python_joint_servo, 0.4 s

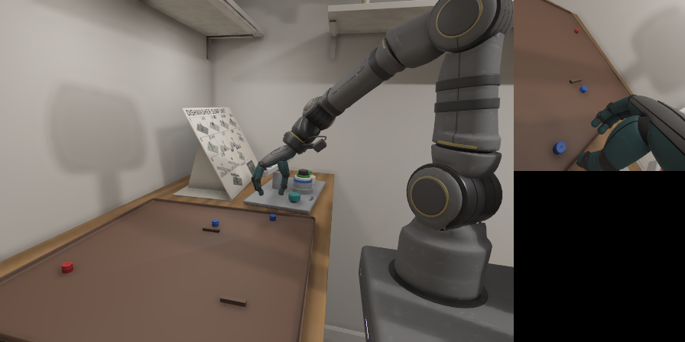R joints 53 -4 15 128 48 42 -87, 392 -136 76, 1 0 -100, 96 28 1, 36, tips 13 15 105, 20 63 106, 6 64 106. Torso joints 476. Base. Camera 248 519 283, 26 -94 -23, -96 -27 3
arm.servo_j([0.923, -0.067, 0.266, 2.232, 0.842, 0.739, -1.512])
arm.gripper.move(0.036)
arm.move_thumb(0.013, 0.015, 0.105)
arm.move_index(0.020, 0.063, 0.106)
arm.move_middle(0.006, 0.064, 0.106)
torso.move(0.476)
base.move(0.000, 0.000, 0.000)

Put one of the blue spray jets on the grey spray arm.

arm.servo_j([0.906, -0.047, 0.260, 2.321, 0.922, 0.672, -1.628])
